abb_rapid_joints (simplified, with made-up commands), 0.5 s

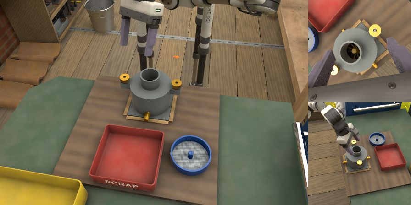R joints -54 103 54 124 79 96 -37, 638 -98 228, 40 -17 -90, -60 -79 -12, 84. Torso joints 501. Camera 1198 7 665, -64 -7 -77, -7 100 -3
MoveAbsJ [-53.6,103.4,53.5,124.0,78.6,95.9,-37.1], v10, fine, tool0;
g_MoveTo 84.4;
Set_torso [500.9];

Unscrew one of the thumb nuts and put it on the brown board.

MoveAbsJ [-46.3,103.0,58.3,116.5,74.6,99.4,-18.0], v80, fine, tool0;
g_MoveTo 43.0;
